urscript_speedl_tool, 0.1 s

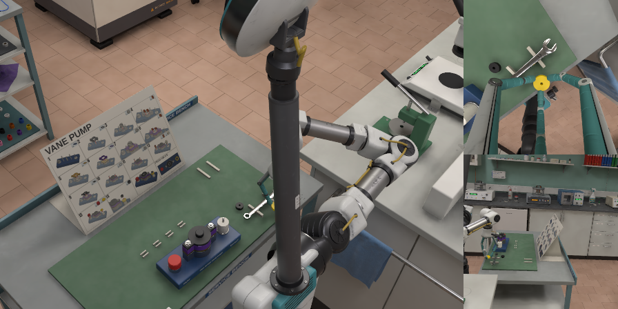R 201 1324 1077, 0 100 0, 93 0 -38, 31, tips 0 -19 199, 20 11 199, -21 12 199. Camera 1375, 3 72 70, 100 -5 0

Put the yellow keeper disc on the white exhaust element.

speedl(in_tool([-0.006, -0.005, -0.002, 0.00, 0.00, 0.00]), a=5)
rq_move(231)
set_thumb([0.000, 0.000, 0.000])
set_index([0.000, 0.000, 0.000])
set_middle([0.000, 0.000, 0.000])
